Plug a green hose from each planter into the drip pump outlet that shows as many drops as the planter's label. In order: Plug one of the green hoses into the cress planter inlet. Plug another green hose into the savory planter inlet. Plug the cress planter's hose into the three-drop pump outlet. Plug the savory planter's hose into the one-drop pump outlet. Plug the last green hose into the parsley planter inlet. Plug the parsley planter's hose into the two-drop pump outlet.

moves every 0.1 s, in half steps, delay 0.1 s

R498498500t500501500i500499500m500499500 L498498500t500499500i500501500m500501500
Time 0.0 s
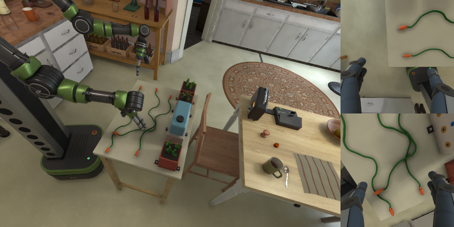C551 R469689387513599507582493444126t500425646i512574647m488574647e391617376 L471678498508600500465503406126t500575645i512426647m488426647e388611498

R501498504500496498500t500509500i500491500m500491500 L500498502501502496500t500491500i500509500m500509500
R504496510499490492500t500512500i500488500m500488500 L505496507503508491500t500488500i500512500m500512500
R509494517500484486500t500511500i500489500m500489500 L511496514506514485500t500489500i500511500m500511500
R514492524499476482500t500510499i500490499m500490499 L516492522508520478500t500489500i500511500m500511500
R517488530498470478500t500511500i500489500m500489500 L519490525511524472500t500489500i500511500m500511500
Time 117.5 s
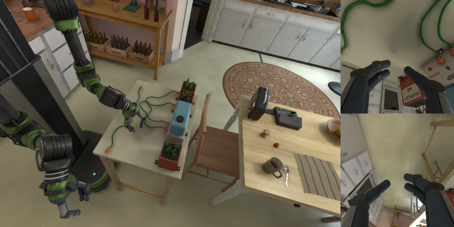C551 R439672281530592474513523596029t500477646i512522647m488522647e361670349 L474692380525594477591485539029t500523646i512478647m488477647e393669450

L428502463514548504500
L430504462516548507500
L429506460517548509500
L429508460516546512500
L428508459517546513500
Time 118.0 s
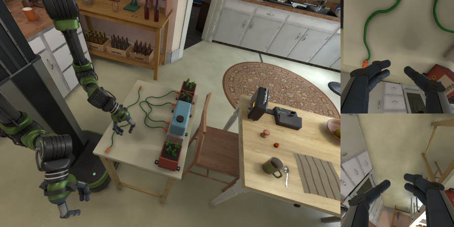C551 R439672281530592474513523596029t500477646i512522647m488522647e361670349 L460693372516597480599485506029t500523646i512478647m488477647e390670452

L426512455517544513500
L425514453517544513500
L426520452516540512500
L432526454513536511500
L445532460509526508500
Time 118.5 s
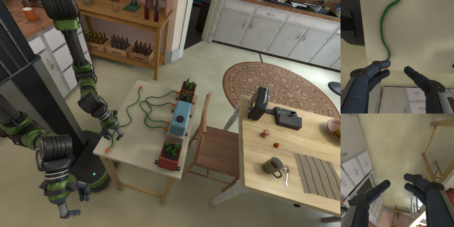C551 R439672281530592474513523596029t500477646i512522647m488522647e361670349 L445696363502599489597495475029t500523646i512478647m488477647e391669447

L461534469506518506500
L476526482
L488516491
hold
hold
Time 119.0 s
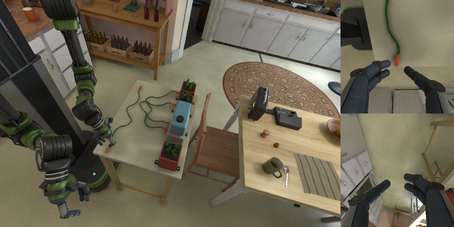C551 R439672281530592474513523596029t500477646i512522647m488522647e361670349 L437702357497600494593500462029t500523646i512478647m488477647e392669445

hold
hold
L499518503504496502500
L502538503505494504500
L503556505508492507500
L503564505509490508500
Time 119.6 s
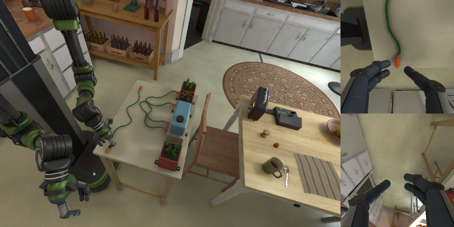C551 R439672281530592474513523596029t500477646i512522647m488522647e361670349 L437704357496600495593502464029t500523646i512478647m488477647e392669444

L500560504
L499548503
L499530503
hold
hold
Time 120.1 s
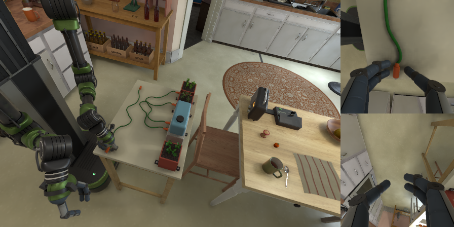C551 R439672281530592474513523596029t500477646i512522647m488522647e361670349 L438715357493600499594507468029t500523646i512478647m488477647e393669443

Lt500497500i500504500m500504500
Lt500495499i500504499m500505499
Lt500489496i500508497m500509497
Lt500483493i500513495m500514495
Lt500488496i500509498m500510497
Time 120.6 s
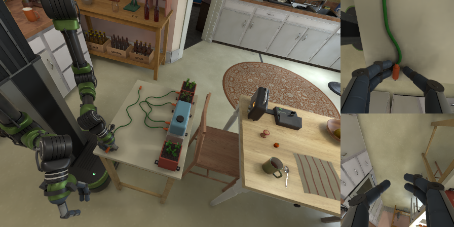C551 R439672281530592474513523596029t500477646i512522647m488522647e361670349 L438716357493600499595506468019t500518644i512482646m488482646e393669443

L498502501t500507503i500496502m500496502
L498506501t500505503i500496502m500498501
Lt500501501i500499501m500501500
Lt500498500i500502500m500503499
Lt500497499i500503499m500504499
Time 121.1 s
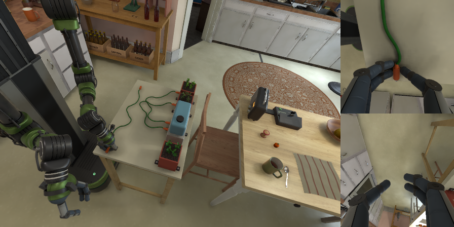C551 R439672281530592474513523596029t500477646i512522647m488522647e361670349 L438716357493600499595506468013t500514643i512484646m488484646e393669443

Lt500497499i500503499m500504499
Lt500496499i500503499m500505499
Lt500496499i500504499
Lt500495499m500505499
Lt500494498i500505499m500506498
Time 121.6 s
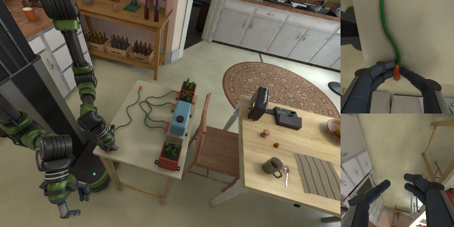C551 R439672281530592474513523596029t500477646i512522647m488522647e361670349 L438716357493600499595506468009t500513643i512487645m488486646e393669443

L498502504t500493498m500507498
L502486503t500492497i500506498m500508497
L509468504497500499500t500491497i500507497m500509497
L529450502490500494500t500490496i500508497
L549440502482498489500t500490496i500509497m500510496
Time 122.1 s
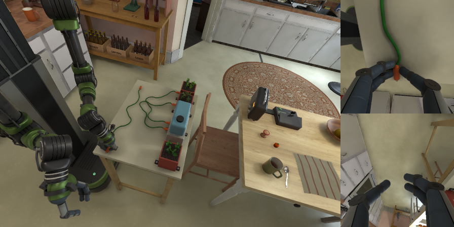C551 R439672281530592474513523597029t500477646i512522647m488522647e361670349 L438715357493600499594506468008t500512643i512487645m488486646e393669443

L564446502473498481500t500489496m500511496
L573456502467498475500t500488495i500510496m500512495
L578470503463498468500t500487494m500513495
L586478501465498467500t500486494i500512495
L601484499473496474500
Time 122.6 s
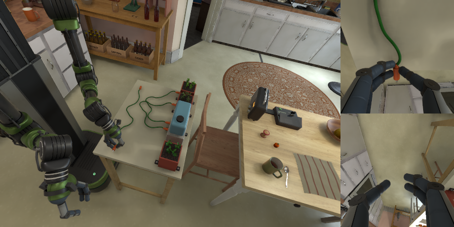C551 R439672281530592474513523597029t500477646i512522647m488522647e361670349 L451705357505598481595489469007t500511643i512487646m488486646e392669448

L610490499482492485500t500485493i500513495m500515494
L599494496488480500500
L575500498492470514500t500484492i500514494m500516493
L555500499492462523500
L539500500493458527500t500482491i500516493m500517493
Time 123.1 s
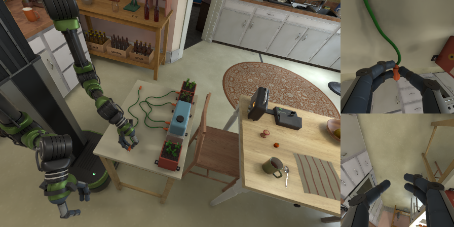C551 R439672281530592474513523596029t500477646i512522647m488522647e361670349 L470703356515594470596478480007t500511643i512487646m488486646e395669446

L532500500493458527500
L531500501493456527500t500481490m500518492
L531500501493456527500
L531502501495456528500
L528502500495456528500
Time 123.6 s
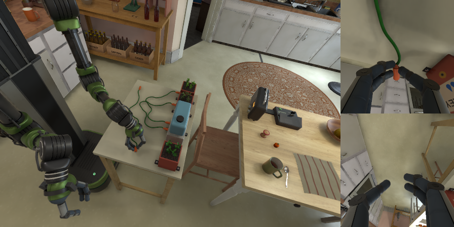C551 R439672281530592474513523596029t500477646i512522647m488522647e361670349 L477704356506594468600497509006t500510643i512488646m488486646e403666438

L528502500494456526500
L528502500496456525500
L528502500496456525500
L527502498498454524500
L527502498498454524500
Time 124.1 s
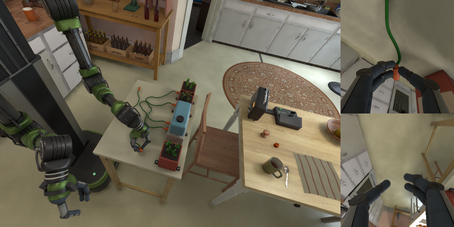C551 R439672281530592474513523596029t500477646i512522647m488522647e361670350 L483705355499594465591515538006t500510643i512488646m488486646e410663431

L528504500498454524500
L528504500500454523500
L528504500500454523500
L530504499501452522500
L532504500503452521500
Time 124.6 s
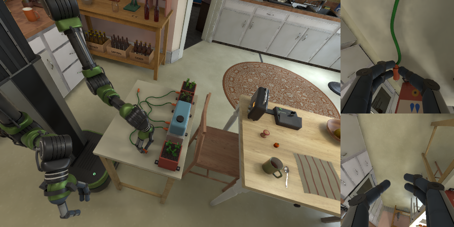C551 R439672281530592474513523596029t500477646i512522647m488522647e361670350 L489706355494593463571530564006t500510643i512488646m488486646e419658425

L533504497502454520500
L531504498503458517500
L531504498502464515500
L530504496502474511500
L529502495501482506500
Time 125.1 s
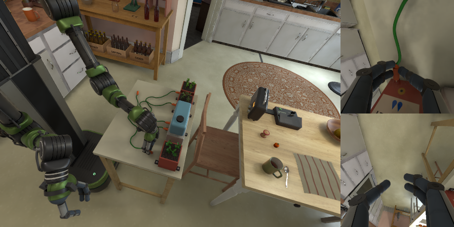C551 R439672281530592474513523596029t500477646i512522647m488522647e361670350 L495707354494593463544536582006t500510643i512488646m488486646e428652419

L521500497
hold
hold
hold
hold
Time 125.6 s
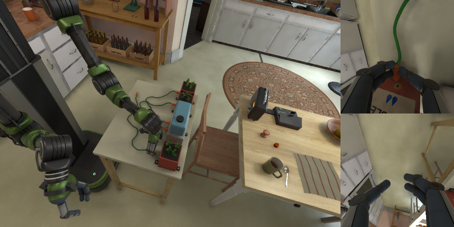C551 R439672281530592474513523596029t500477646i512522647m488522647e361670350 L499708353494593463537537585006t500510643i512488646m488486646e432648417

L504500500499500503500
L511500498500498504500
L515500498501498506500
L517500497501498506500
L515500498
L513500499
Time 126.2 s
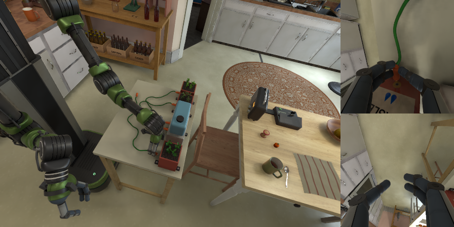C551 R439672281530592474513523596029t500477646i512522647m488522647e361670350 L501708352492593463535537586006t500510643i512488646m488486646e435645415

L511498498
L511498498
L511496498
L513498499
L515498498
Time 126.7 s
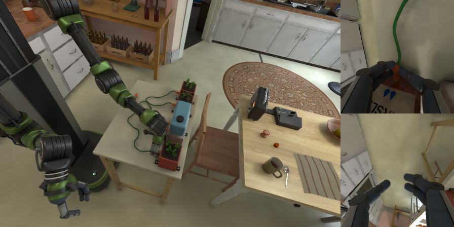C551 R439672281530592474513523596029t500477646i512522647m488522647e361670350 L504708352490593463534538586006t500510643i512488646m488486646e438641413

L519498496
L519498496
L521496497
L520498498
L523496496
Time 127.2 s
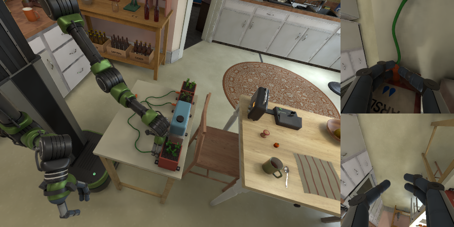C551 R439672281530592474513523596029t500477646i512522647m488522647e361670350 L506708351490593464534538586006t500510642i512487646m488486646e440638412

hold
hold
L512498497
L503498501
L497498502
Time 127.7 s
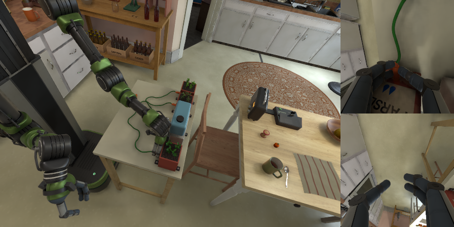C551 R438672281530592474513523596029t500477646i512522647m488522647e361670349 L507708351489593464534538586006t500510642i512487646m488486646e442636411

L495500503
L491500505
L490500503
hold
hold
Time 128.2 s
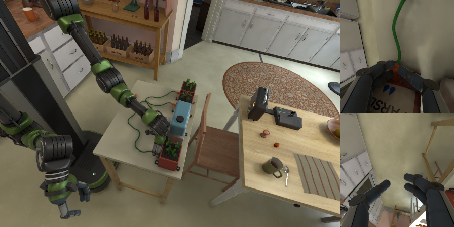C551 R439672281530592474513523597029t500477646i512522647m488522647e361670349 L506708351491592463534538586006t500510642i512487646m488486646e440640413

hold
L495498503t500482491
L498498501t500489495i500511495m500513495
Lt500501501i500501499m500503499
Lt500509503i500494501m500496501
Lt500510503i500493501m500494501
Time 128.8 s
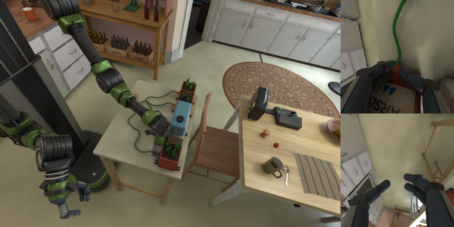C551 R439672281530592474513523596029t500477646i512522647m488522647e361670350 L506708351491593463534538586007t500511643i512487646m488486646e439640412

Lt500510502i500493501
L499500503t500504501i500497501
Li500499500m500499500
Lt500499500
hold
